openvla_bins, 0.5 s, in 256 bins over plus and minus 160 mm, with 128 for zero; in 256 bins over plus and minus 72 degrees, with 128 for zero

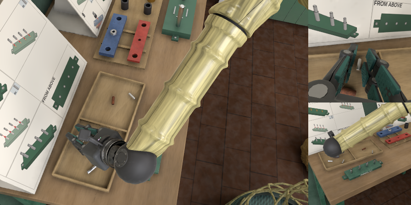R -194 91 759, -68 -13 72, 61 -65 45, 21. Camera 755, 9 -50 -86

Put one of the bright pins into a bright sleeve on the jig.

128 129 129 128 128 128 47
